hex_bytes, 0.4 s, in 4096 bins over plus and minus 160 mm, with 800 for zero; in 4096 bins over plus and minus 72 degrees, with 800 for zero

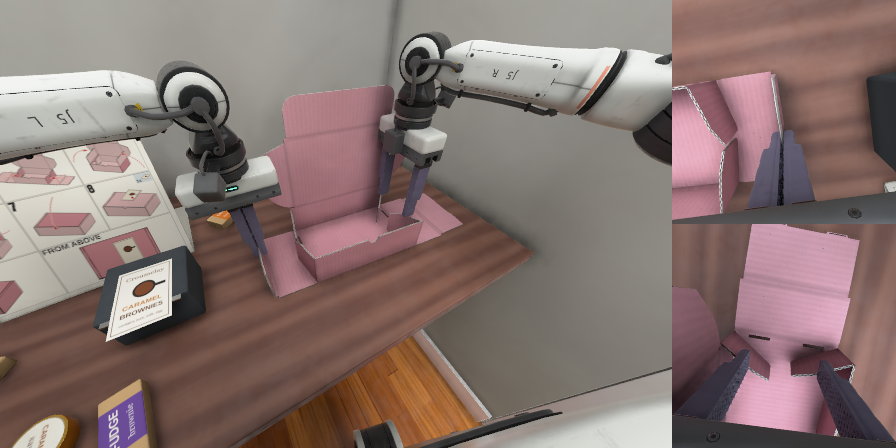R 136 306 412, 1 100 0, 44 -1 -90, 80. L -147 324 281, 4 100 2, -91 4 -41, 2. Base. Head -13 43. Camera 387, 0 68 73, 100 0 0

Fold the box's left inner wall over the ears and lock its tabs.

8008008008008008006018007D174C7EE8067FEFFE800800800800800
